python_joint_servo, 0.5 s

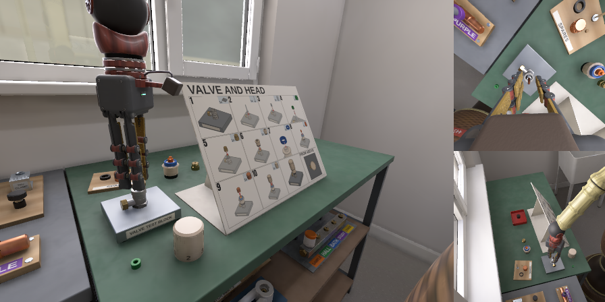R joints 21 23 34 90 0 33 -43, 554 -203 873, 0 0 -100, 37 -93 0, 30. Torso joints 249. Base. Camera 241 48 1046, 42 -85 -31, -89 -45 4
arm.servo_j([0.371, 0.394, 0.592, 1.574, 0.001, 0.580, -0.753])
arm.gripper.move(0.030)
torso.move(0.249)
base.move(0.000, 0.000, 0.000)

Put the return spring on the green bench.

arm.servo_j([0.371, 0.409, 0.596, 1.567, 0.001, 0.570, -0.753])
arm.gripper.move(0.000)
